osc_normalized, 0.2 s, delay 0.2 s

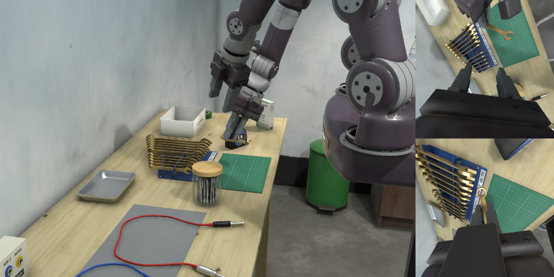R 407 -236 79, 39 17 -90, -80 -42 -43, 12. L 409 -98 224, 28 -31 -91, -69 59 -41, 53. Base. Camera 184 1061 540, 21 -92 -34, -97 -22 1

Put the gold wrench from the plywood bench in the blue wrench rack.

[0.041, 0.030, 0.047, 0.122, -0.107, 0.153, 0.97, 0.019, -0.064, -0.035, 0.035, -0.057, -0.180, -0.03, 0.000, 0.000, 0.000]
